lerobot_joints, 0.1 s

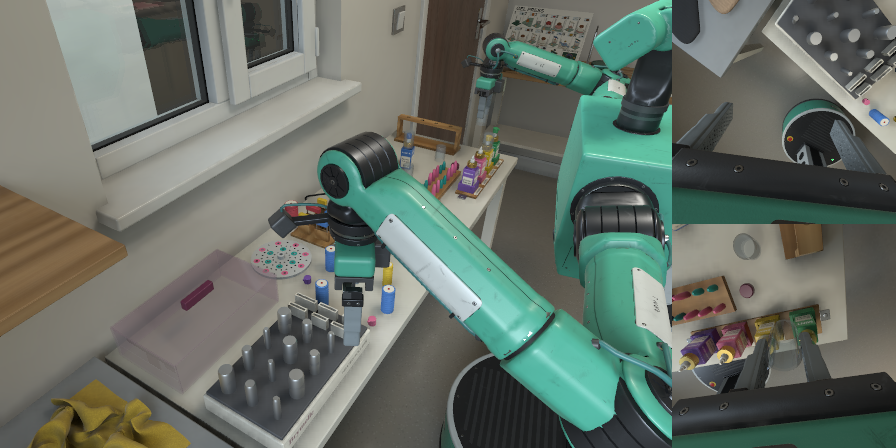R joints 120 100 -103 114 -87 106 -152, 379 -573 187, 1 1 -100, -22 -98 -1, 35. L joints 166 85 -138 105 -78 115 -140, 419 554 315, 1 2 -100, 35 -94 -1, 110. Torso joints 535. Base. Camera 255 1016 783, 31 -77 -56, -93 -38 0
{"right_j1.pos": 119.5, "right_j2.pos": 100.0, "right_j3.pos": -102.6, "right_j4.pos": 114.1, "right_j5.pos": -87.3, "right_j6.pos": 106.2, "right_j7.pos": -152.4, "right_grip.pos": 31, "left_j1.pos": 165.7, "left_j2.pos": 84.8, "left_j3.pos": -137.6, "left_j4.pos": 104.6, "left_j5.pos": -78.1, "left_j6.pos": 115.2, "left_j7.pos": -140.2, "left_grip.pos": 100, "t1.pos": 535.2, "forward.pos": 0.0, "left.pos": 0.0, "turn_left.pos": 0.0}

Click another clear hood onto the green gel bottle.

{"right_j1.pos": 118.1, "right_j2.pos": 105.3, "right_j3.pos": -99.8, "right_j4.pos": 115.8, "right_j5.pos": -88.0, "right_j6.pos": 108.0, "right_j7.pos": -155.9, "right_grip.pos": 0, "left_j1.pos": 165.6, "left_j2.pos": 85.0, "left_j3.pos": -137.7, "left_j4.pos": 104.8, "left_j5.pos": -78.4, "left_j6.pos": 115.0, "left_j7.pos": -140.2, "left_grip.pos": 100, "t1.pos": 537.9, "forward.pos": 0.0, "left.pos": -0.1, "turn_left.pos": 0.0}
